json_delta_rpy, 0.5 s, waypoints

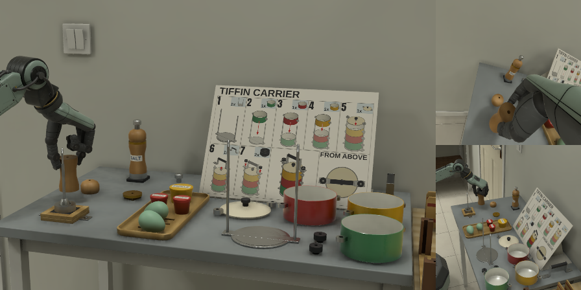R 564 -166 104, 7 12 -99, 87 -50 0, 23, tips 20 25 149, 20 82 150, 8 52 82, -13 49 74. Camera -801 -901 489, 94 25 -22, 26 -97 1

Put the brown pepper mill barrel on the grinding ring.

{"arm": {"position": {"x": -22.5, "y": -10.5, "z": 118.5}, "rotation": {"roll": 0.0, "pitch": 0.1, "yaw": 0.0}, "grip": 0.08, "thumb": {"thumb_x": 1.9, "thumb_y": 19.5, "thumb_z": -3.9}, "index": {"index_x": 2.3, "index_y": -18.9, "index_z": -4.9}, "middle": {"middle_x": 0.0, "middle_y": 0.0, "middle_z": -5.4}, "ring": {"ring_x": 0.0, "ring_y": 1.2, "ring_z": -4.9}}}
